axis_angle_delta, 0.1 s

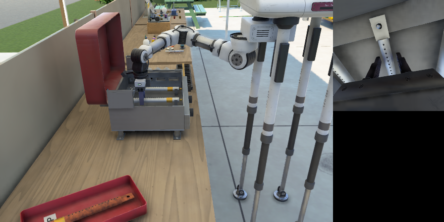R 734 106 86, 1 0 -100, 0 -100 0, 43. Base. Camera 553 1380 674, 4 -89 -45, -100 -3 -3

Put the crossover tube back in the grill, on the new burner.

position: 0.0 -0.1 1.4
base: 0.0 0.0 0.0
